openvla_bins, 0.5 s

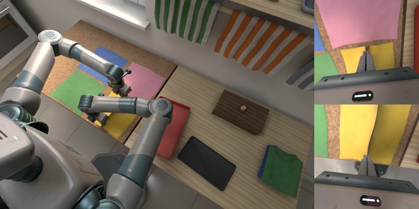R -317 108 1033, 0 43 90, 85 47 -23, 2. L -209 -42 1105, 0 43 90, 85 48 -23, 2. Base. Camera 1779, -1 -43 -90

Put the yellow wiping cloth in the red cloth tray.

128 112 96 128 128 130 0 128 112 96 128 128 128 0 128 128 128
